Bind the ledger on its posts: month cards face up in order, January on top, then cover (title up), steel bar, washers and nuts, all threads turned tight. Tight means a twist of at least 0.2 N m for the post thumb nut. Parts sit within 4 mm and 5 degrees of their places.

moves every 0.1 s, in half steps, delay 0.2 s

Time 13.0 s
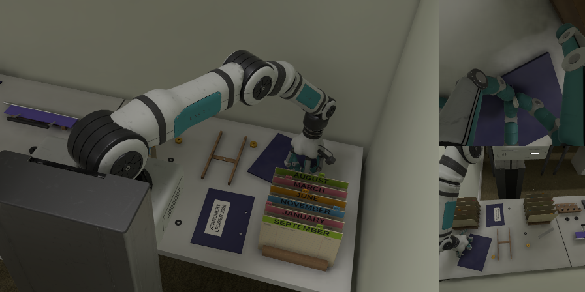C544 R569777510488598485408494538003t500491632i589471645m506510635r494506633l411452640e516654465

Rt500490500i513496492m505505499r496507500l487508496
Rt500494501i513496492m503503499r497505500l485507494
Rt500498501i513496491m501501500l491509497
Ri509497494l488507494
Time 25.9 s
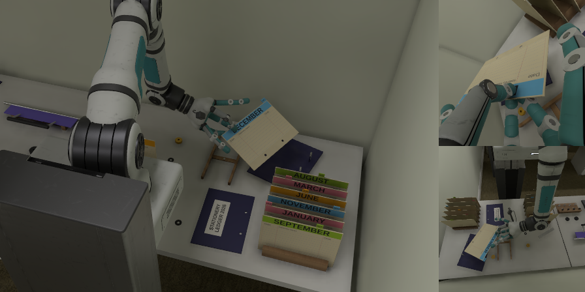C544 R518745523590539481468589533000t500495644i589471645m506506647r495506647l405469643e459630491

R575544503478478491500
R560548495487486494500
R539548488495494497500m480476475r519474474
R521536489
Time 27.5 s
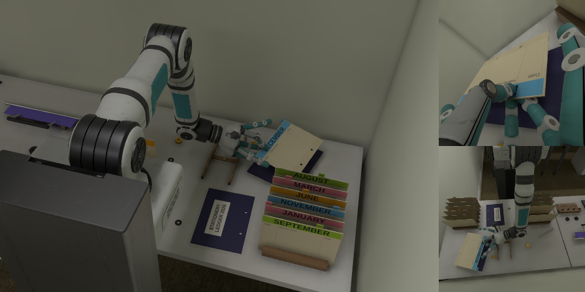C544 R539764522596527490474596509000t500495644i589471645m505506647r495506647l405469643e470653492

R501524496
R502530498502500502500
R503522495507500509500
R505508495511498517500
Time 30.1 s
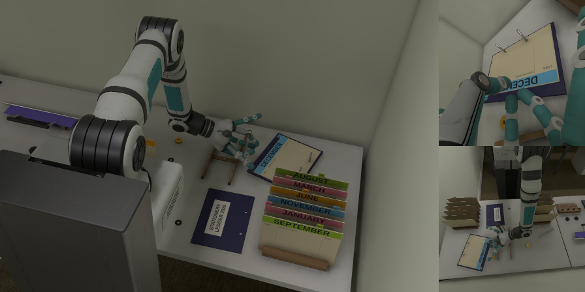C544 R529761527591540491463590522017t500484646i611464631m510513647r490513647l395466636e465640492

R518460443526526510500i501499498
R517462441526526510500i502499498
R518462443526526510500i503499497m499500500
R517464441526526510500
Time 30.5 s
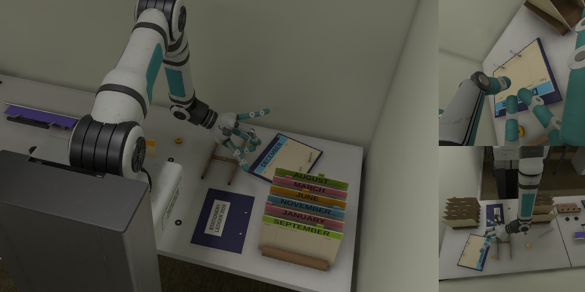C544 R532752515586549483462581545017t500484646i610464631m510513647r491513647l395466636e470625488

R517464441526526510500i502500498
R518464443528526510500
R518466443528526512500i502499498
R517470441526526512500
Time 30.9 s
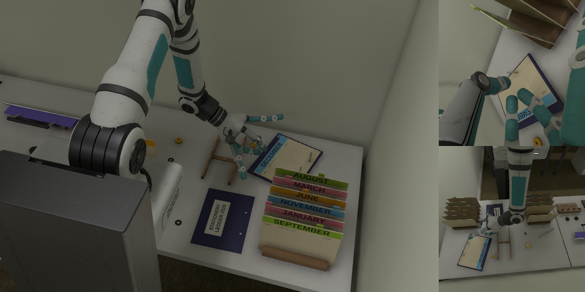C544 R535745503578559479468566567016t500484646i611464631m509513647r491513647l394465636e475611480

R519472440526524510500
R517472441526524510500i501500499
R517474441526526510500
R517476441526526510500
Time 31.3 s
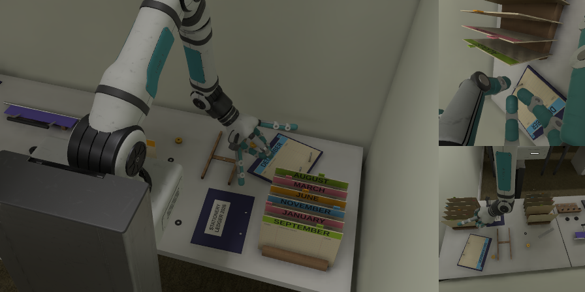C544 R538739490568570478477548585016t500484646i613463629m509513647r491513647l394465636e480598468

R517478441526526510500
R517478441526524510500
R517480441526524510500
R517482441526526510500
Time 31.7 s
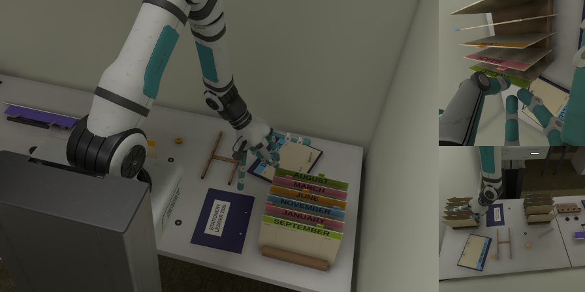C544 R542734477558579481492528596016t500484646i613463629m509513647r491513647l394465636e485589456

R517482441526526510500
R515482441526524510500
R515486441526524510500
R513512452522520509500
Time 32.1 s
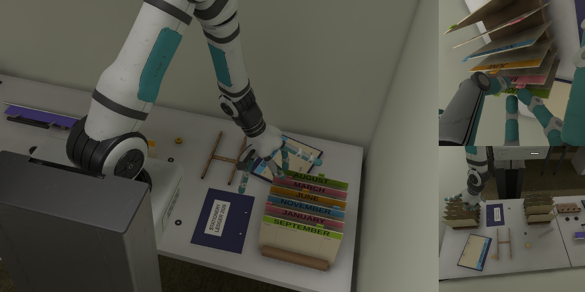C544 R545730465549587488510509599016t500484646i613463629m509513647r491513647l394465636e487581442

R509538464515514506500
R505542481507508503500
R501532494
R498516500
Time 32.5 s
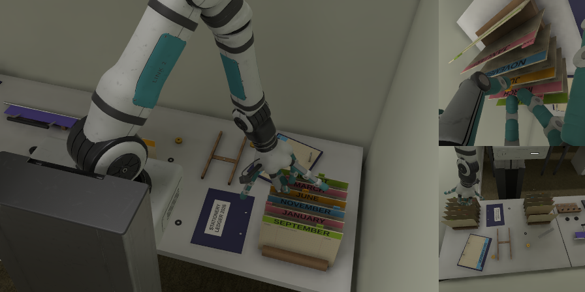C544 R547735456542591494523495597016t500484646i613463629m509513647r491513647l394465636e493583438

hold
hold
hold
hold
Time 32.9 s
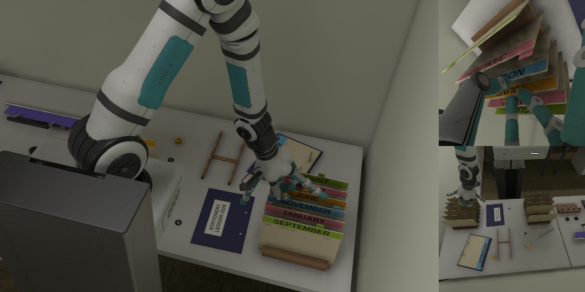C544 R547738456542591494523495597016t500484646i613463629m509513647r491513647l394465636e495585440

hold
hold
R498500498
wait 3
R498508498
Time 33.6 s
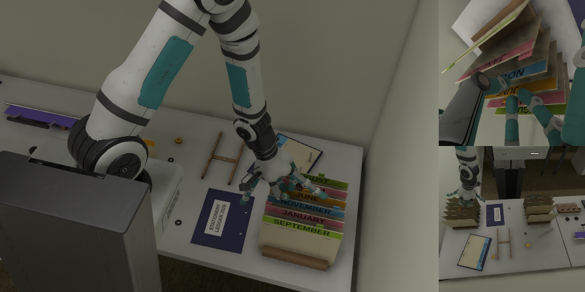C544 R547738456542591494523495597016t500484646i613463629m509513647r491513647l394465636e495585440

R498518498
R500528498
R500534498
R498528500
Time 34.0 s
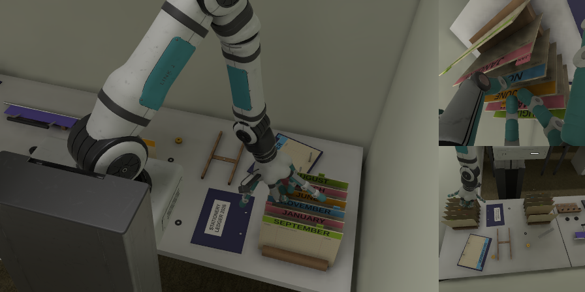C544 R547742456542591494523496597016t500484646i613463629m509513647r491513647l394465636e498588442

R498516500
R498506498
Rm501501500
hold
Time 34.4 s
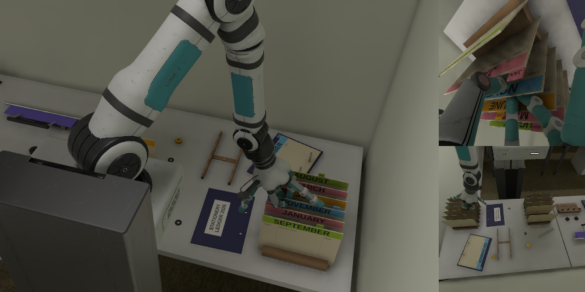C544 R547746456542591494523495597016t500484646i613463629m509512646r491513647l394465636e500591444

Rt500501500m500499500r501498500l493498493
Rt500505500m498497501r503496500
Rr503496500
Rt500505500m497496500r503495500
Rt500505500m496495499r504495499
Rt500505500m496495501r504495500
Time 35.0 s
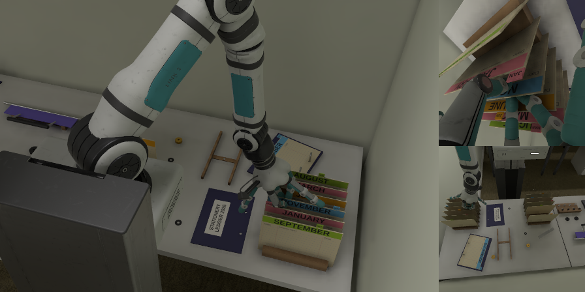C544 R547747456542591494523495597009t500488647i613463629m507510647r493510647l392465633e500591444

Rt500505500m495494502r505494501
Rt500506496i499500501m493492498r507492498l496499496
Rt500517487i496501504m488485485r512485486l498499498
Rt500528476i494502505m482477474r518477474l501500501
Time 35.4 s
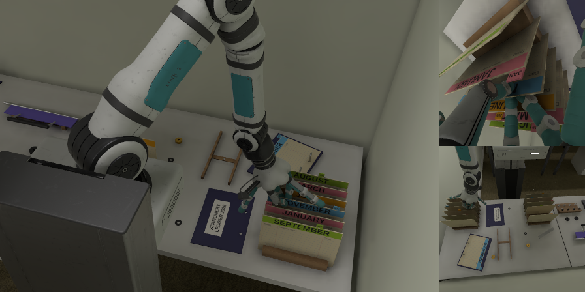C544 R547746456542591494523495597002t500492647i613463629m506507651r493507650l392465633e500591444

Rt500531473i494502506m481477472r520476472l504501503
Rt500530475i494502505m481476474l505502504
R500496498t500528476i494502505r519475475l505502504
R500486498t500528477i494502505l506502504
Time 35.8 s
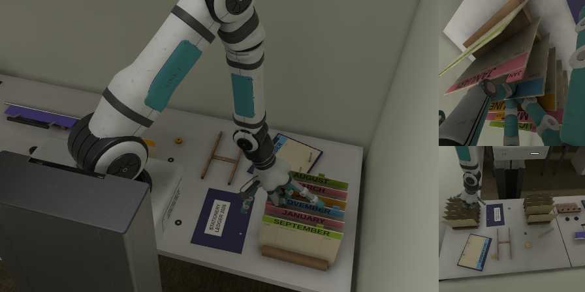C544 R547747456542591494523495597000t500495644i607465634m506506647r495506647l395466636e500591444

R498470498i494502504
R492442499
R490418502m481476476l504501502
R486406502i496501502l505502503
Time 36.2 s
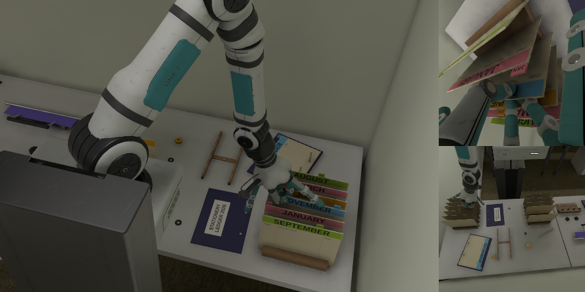C544 R547742456542591494523495597000t500495644i600468640m506506647r495506647l401468640e496586441

R484404502i495502503
R482402503i494502503l504502502
R481400505
R480406515494494499500i496501502l503501501
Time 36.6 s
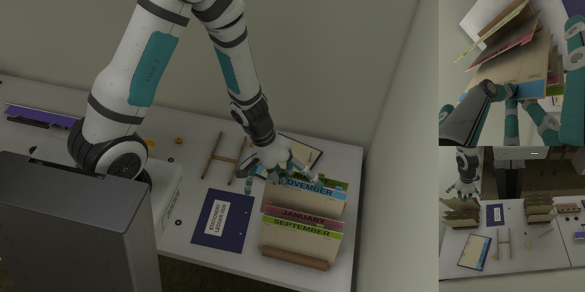C544 R544722457542590495523495597000t500495644i595469642m506506647r495506647l406470643e479573430

R480418527485488496500i496501502l503501501
R484444541478482491500
R491476548474480490500
R496496551472478490500
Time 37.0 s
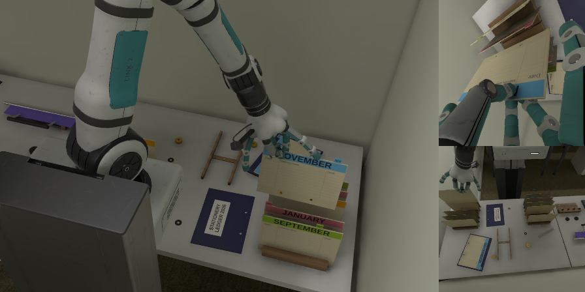C544 R540702461545589491517501599000t500495644i590471645m506506647r495506647l410471645e466567423

R498506551472476490500
R497510549472476488500
R495510547472478488500
R495508547474478490500
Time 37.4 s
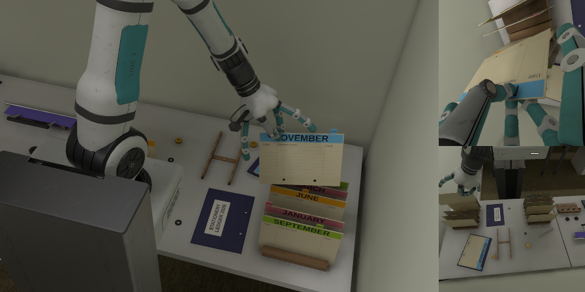C544 R539701472554582481500522598000t500495644i589471645m506506647r495506647l411471645e469571434

R495508547474476490500
R495508547472476488500
R495510547472476488500
R495512547474476488500
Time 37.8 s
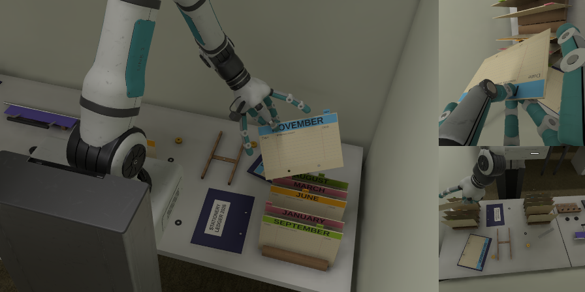C544 R538703483564572475486542589000t500495644i589471645m506506647r495506647l411471645e470577447

R497516545474476488500
R497522545472478490500
R495526545472478490500
R495532545474476488500
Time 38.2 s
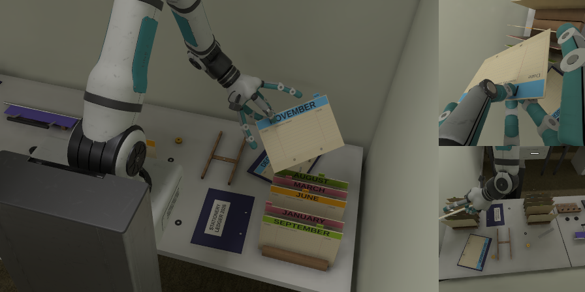C544 R537706494575561474476562575000t500495644i589471645m506506647r495506647l411471645e470585459

R497540545474476488500r519474474
R497550545472476490500
R497560545472476490500
R497574545474476490500
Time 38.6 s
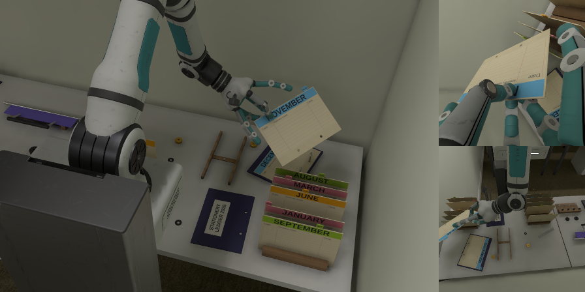C544 R537714505584549476470578555000t500495644i589471645m506506647r495506647l411471645e469598472

R495586545474476490500
R496592541476478489500
R498596539476478489500m481477477
R499598535478480491500
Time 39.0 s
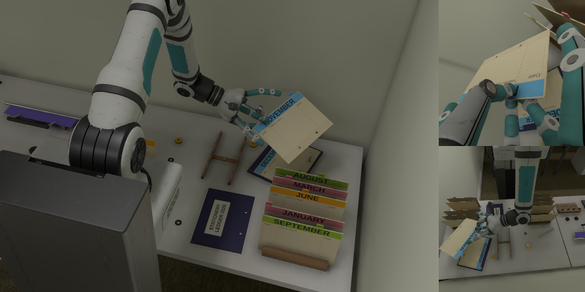C544 R536731516591538482469590532000t500495644i589471645m506506647r495506647l411471645e469619486

R501596530481482493500
R509582517485486494500
R518566499493492497500
R521546489
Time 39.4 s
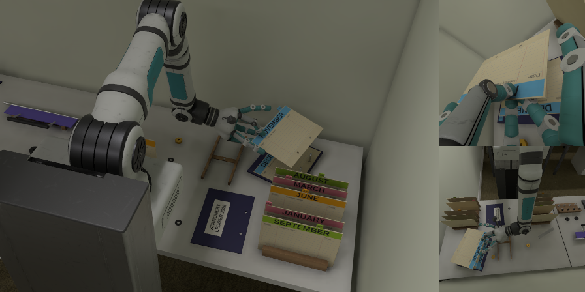C544 R536753524595529489472595512000t500495644i589471645m505506647r495506647l411471645e468642492

R514528488
R507512493
R504504497
hold
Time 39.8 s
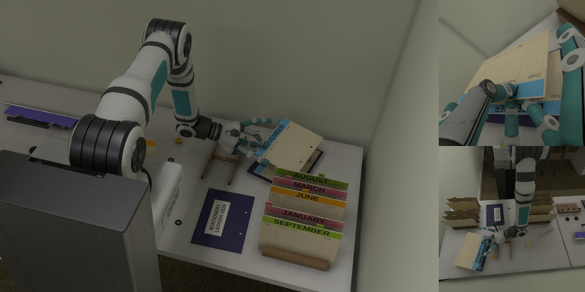C544 R539762522595528491473596510000t500495644i589471645m506506647r495506647l411471645e471649492

hold
hold
hold
R500500498500498502500
R500504498t500528476r518473473
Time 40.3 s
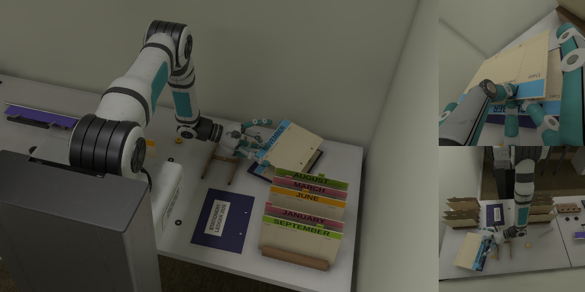C544 R540762522595528491473596510000t500495644i589471645m506506647r495506647l411471645e471649492

R502510498
R502516500
R502518498
R500518498
